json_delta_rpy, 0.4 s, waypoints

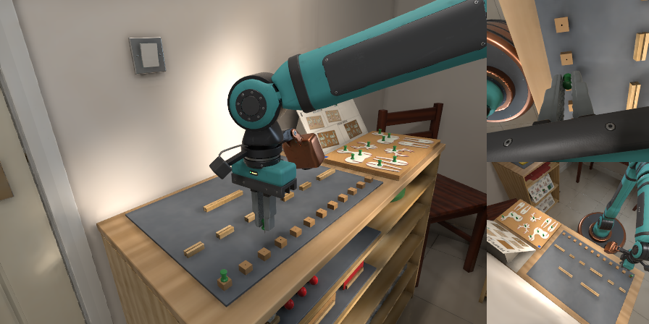R 436 338 84, 0 0 -100, 94 35 0, 11. Base. Camera 47 574 377, 83 -43 -35, -48 -88 -6

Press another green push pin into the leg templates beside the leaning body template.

{"arm": {"position": {"x": 46.0, "y": -164.9, "z": -1.8}, "rotation": {"roll": -0.4, "pitch": -0.2, "yaw": -0.1}, "grip": 0.00}, "base": {"forward": 0.1, "left": -0.1, "turn_left": 0.0}}
